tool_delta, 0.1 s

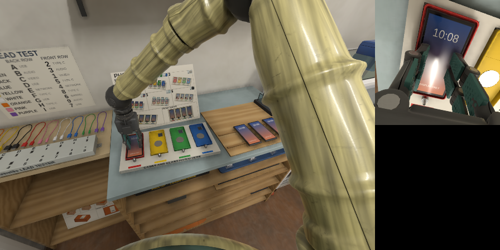R -241 497 469, 0 100 0, 97 0 24, 37. Base. Camera 1391, 0 65 76, 100 0 0

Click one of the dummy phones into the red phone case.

R500500503500500500504 B500500500
